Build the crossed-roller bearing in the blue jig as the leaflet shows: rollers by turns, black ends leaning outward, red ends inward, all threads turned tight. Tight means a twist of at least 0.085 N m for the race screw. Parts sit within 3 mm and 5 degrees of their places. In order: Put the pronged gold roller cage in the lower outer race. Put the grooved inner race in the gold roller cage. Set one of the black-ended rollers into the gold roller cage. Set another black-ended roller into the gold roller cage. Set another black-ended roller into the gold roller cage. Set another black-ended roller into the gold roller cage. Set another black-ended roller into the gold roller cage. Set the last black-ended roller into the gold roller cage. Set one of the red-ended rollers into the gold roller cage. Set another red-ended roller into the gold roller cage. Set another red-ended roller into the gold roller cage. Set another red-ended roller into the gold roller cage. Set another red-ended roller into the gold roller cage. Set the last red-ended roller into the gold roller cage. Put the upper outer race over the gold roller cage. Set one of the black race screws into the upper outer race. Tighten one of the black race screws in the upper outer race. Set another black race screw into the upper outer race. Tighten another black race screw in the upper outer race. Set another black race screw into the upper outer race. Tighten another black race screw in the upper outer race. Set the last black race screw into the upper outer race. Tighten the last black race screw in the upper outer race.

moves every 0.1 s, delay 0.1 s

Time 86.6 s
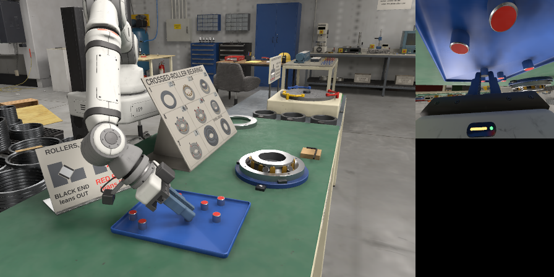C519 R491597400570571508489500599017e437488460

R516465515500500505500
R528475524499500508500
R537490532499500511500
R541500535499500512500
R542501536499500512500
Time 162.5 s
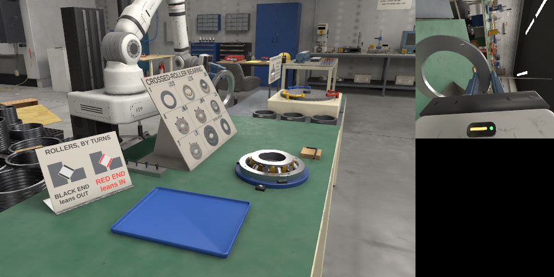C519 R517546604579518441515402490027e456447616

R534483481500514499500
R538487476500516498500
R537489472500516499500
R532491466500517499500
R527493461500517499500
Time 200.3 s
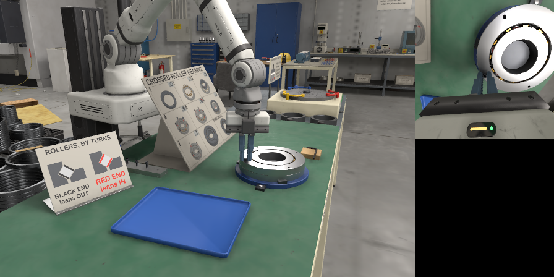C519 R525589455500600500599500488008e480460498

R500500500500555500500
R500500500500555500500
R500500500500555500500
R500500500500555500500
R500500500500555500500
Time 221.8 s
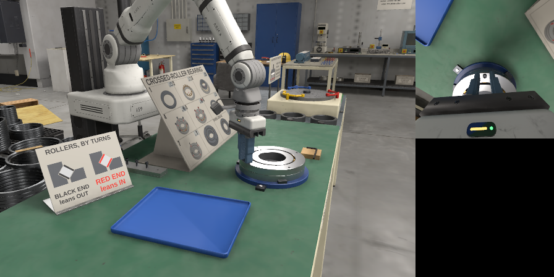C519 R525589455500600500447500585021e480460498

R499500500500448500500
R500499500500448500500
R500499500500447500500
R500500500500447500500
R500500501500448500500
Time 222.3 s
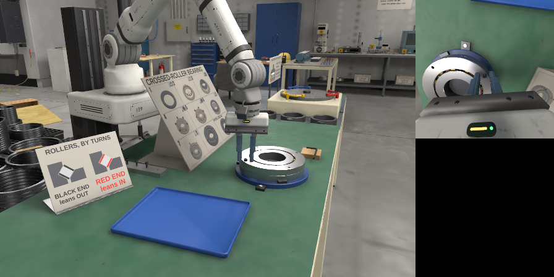C519 R525589455500600500400500506021e480460498

R500500500500448500500
R500500500500447500500
R499500500500447500500
R500500500500448500500
R500499500500448500500
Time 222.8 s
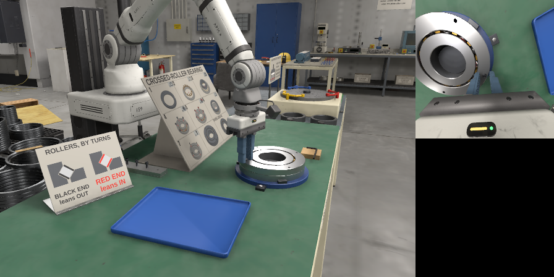C519 R525589455500600500438500422021e480460498

R500499500500447500500
R500500500500447500500
R500500500500448500500
R500500500500448500500
R499498500500451500500
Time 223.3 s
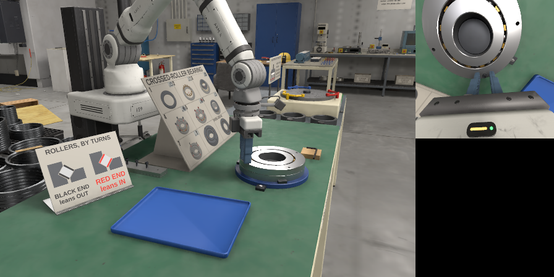C519 R525589455500600500528500404021e480460498

R499491501500468500500
R497484500500487500500
R485483498500493500500
R471486495500490500500
R457492492500486500500
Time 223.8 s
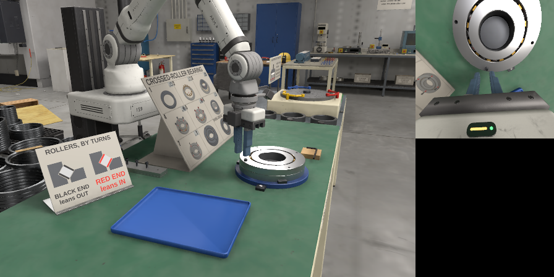C519 R521584455500600500566500425021e477456499

R451497491500483500500
R448500491500482500500
R448500492500482500500
R448500495501484500500
R448500499502486499500
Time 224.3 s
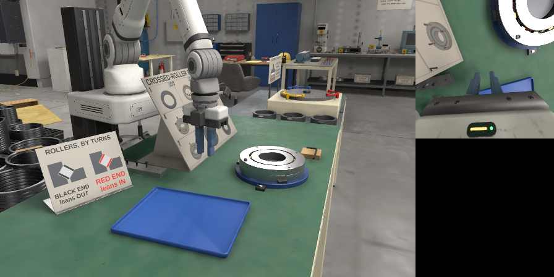C519 R495582450500600500585500448021e464449496

R449500506504490498500
R450500513506494497500
R451500518507498497500
R453501520507499497500
R458505521506500498500
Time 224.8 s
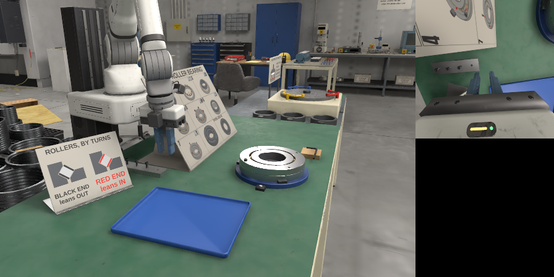C519 R468582455505599509591499459021e448443493

R465508519504500499500
R475508514
R483507509
R491504505
hold
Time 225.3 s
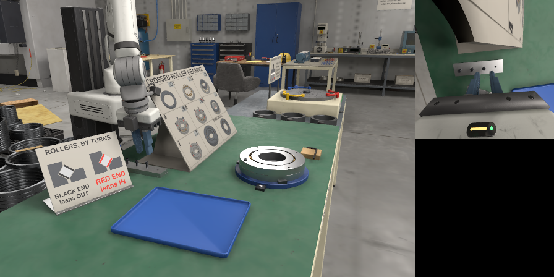C519 R454586462507599514591500459021e439442491

R500500500
hold
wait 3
R501506502
R502512503
R503516504
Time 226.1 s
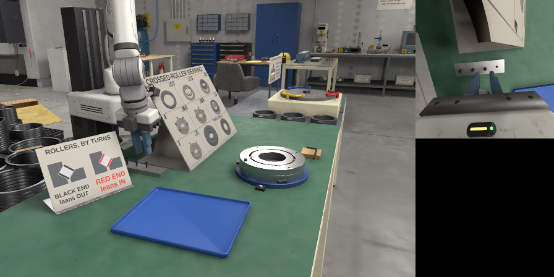C519 R454587463506599514591500459021e439443490

R502516503
R501513502
R500510501
R500505500
R500502500
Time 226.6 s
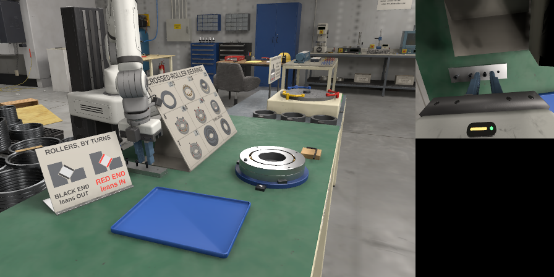C519 R455594464506599514591500459021e442448486

hold
R500500500500500500478
hold
hold
hold
hold
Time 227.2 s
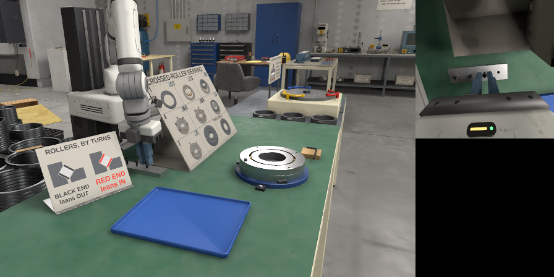C519 R455595464506599514591500459009e442448485

hold
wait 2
R500493500
R501485499
R503479496
R507477491
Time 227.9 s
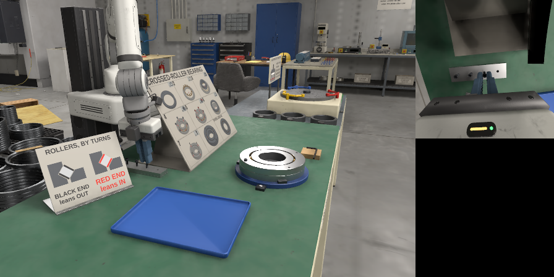C519 R455592464506599514591500459008e441446487

R516478486
R526482482
R538488481500499500500
R548494481500497500500
R554497488500493500500
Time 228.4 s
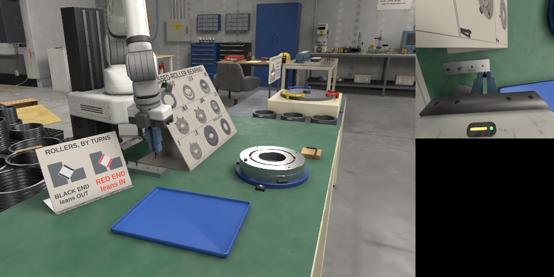C519 R466582456506599514592500460008e445443492

R555498497500488499500
R553498505500484499500
R551498509500481499500
R551499511500480500500
R551499511500480500500
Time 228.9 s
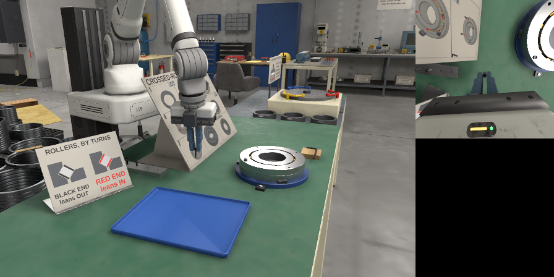C519 R494581455503599515598500482008e460448494

R551499511500481499500
R550499510500481499500
R550498510500480499500
R551499510500480500500
R551499511500481500500
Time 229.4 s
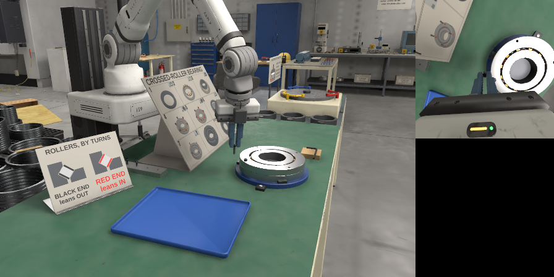C519 R521580461497599515598500518008e476455499

R551499510500481499500
R551498510500481499500
R551498510500481500500
R549499510500481500500
R546499510501482499500
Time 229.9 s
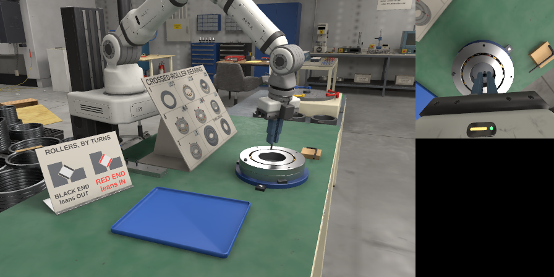C519 R548580467491599513586501552008e491467504

R536499507500486499500
R524499504500491499500
R512500502500495500500
hold
hold
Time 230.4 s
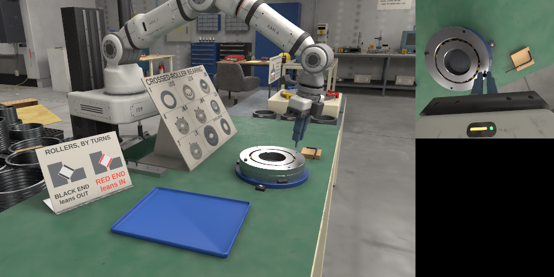C519 R564580471489599511572500569008e499478507

hold
hold
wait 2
R500504500
R500509500
R500510500
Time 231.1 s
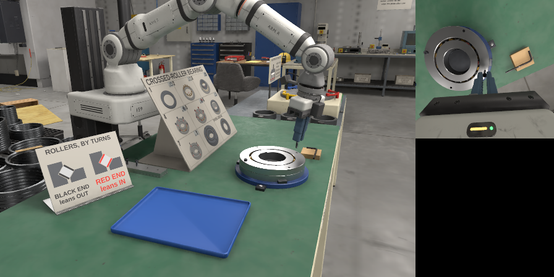C519 R564580471489599511572500570008e500479507

R500508500
R500507500
R500506500
hold
R500501500
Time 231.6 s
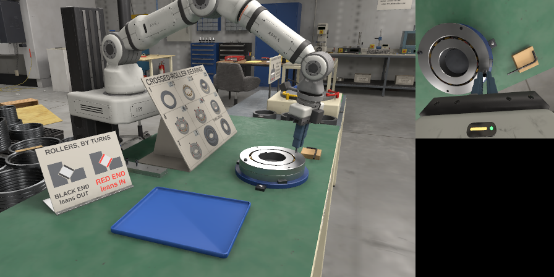C519 R564585471489599511572500570008e501482506

hold
hold
R500502500
R499505500
R499507501
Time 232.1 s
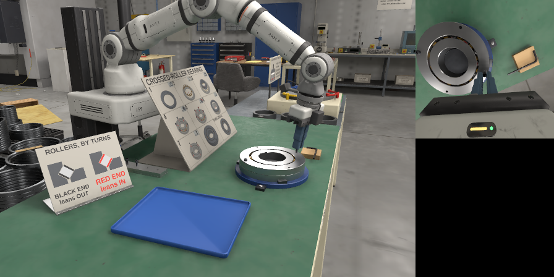C519 R565586471489599511572500570008e501482506

R499507501500500500510
R500504501500500500508
R500501500
hold
R500499500499500499500
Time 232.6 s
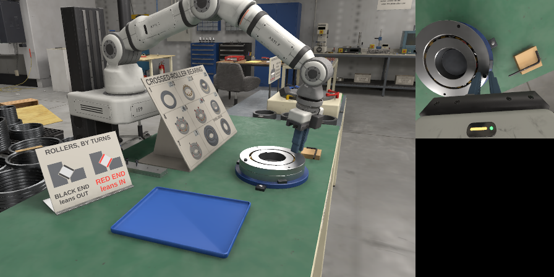C519 R564588471489599511572500570016e501484506

R499500500497500496500
R499500500494500494500
R499500501492500493500
R500499501493500493500
R500499500496500496500
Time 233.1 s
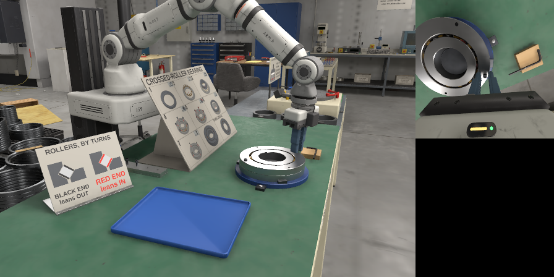C519 R564588471497600503572500570016e499477508

hold
R500500500
R500500501500500500484
hold
hold
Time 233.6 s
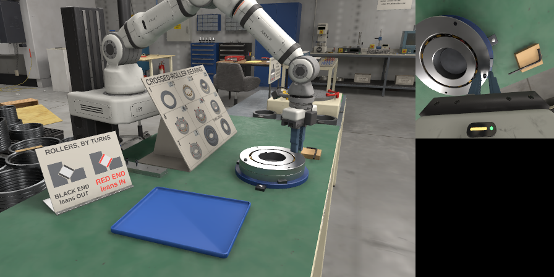C519 R564588471500600500572500570016e499475509

hold
hold
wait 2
R500501500
R500501500500504500500
R500502500499523500500
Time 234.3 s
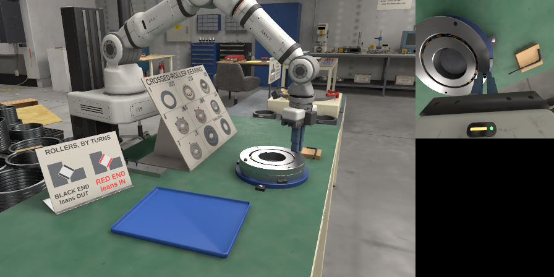C519 R564588471500600500572500569008e499475509

R500502500499544500500
R500502499500555500500
R500502499500557500500
R499502499500557500500
R499502499500557500500
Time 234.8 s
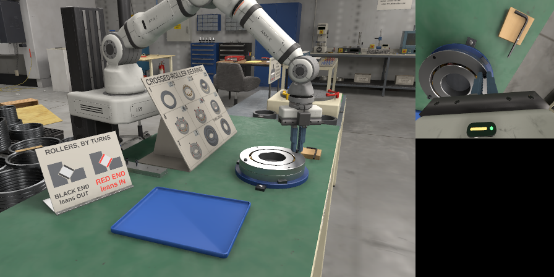C519 R564588471500600500600500494008e499475509

R499502499500557501500
R499502499500557501500
R498502499500557501500
R498502500500558501500
R498502500500558501500
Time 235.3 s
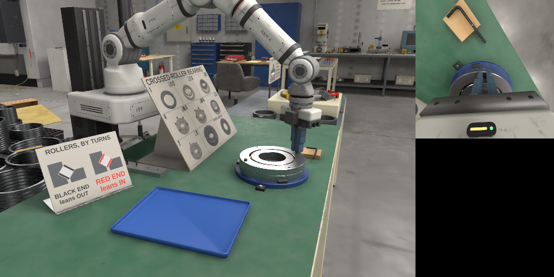C519 R565588471501600500546500411008e499475509

R498502500500557501500
R498502500500557501500
R498502500500557501500
R498502501500557501500
R498502501500558501500
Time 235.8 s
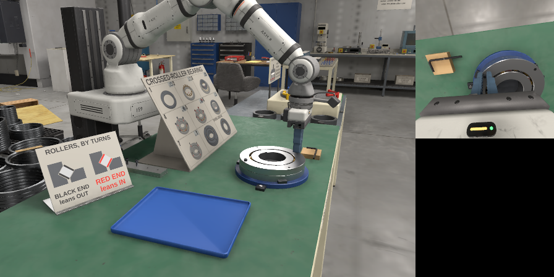C519 R565588471500600500448500415008e499475509

R498502501500558500500
R498502501501557500500
R499502502501557500500
R499502502501557501500
R499501502500557501500
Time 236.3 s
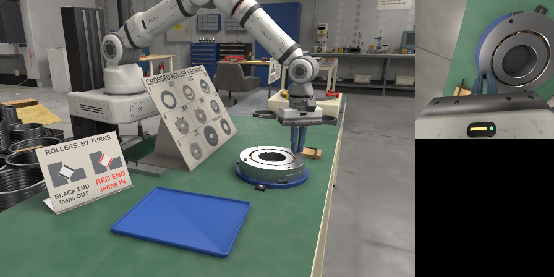C519 R564588470501600500400501501008e498474509

R499501502500557501500
R499501502500557500500
R500501501501558500500
R500501501501558500500
R500501501500557500500
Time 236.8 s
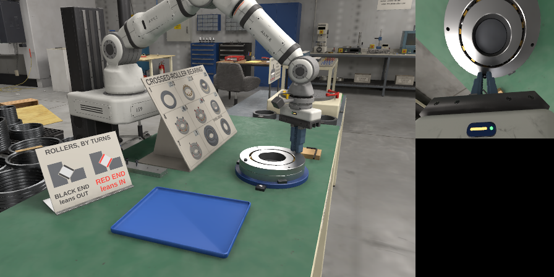C519 R564588471500600500450500587008e499475509

R500501501499557500500
R500501501500553500510
R500501500500534500507
R500501500500513500500
hold
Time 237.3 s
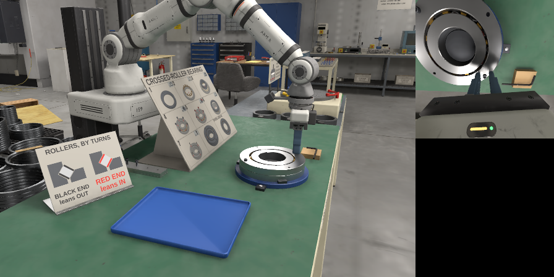C519 R564589471500600500529500596017e499475509

R500500500500496500500
R500500500500477500500
R500500500500457500500
R500499500500447500500
R500499500500445500500
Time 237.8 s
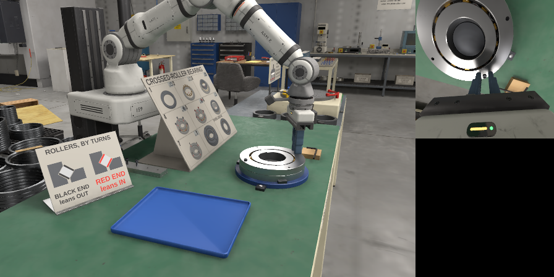C519 R564589471500600500489500599015e499475509

R499499500500445500500
R499500500500445500500
R500499500501445500500
R500500500501445500500
R500500500500445500500
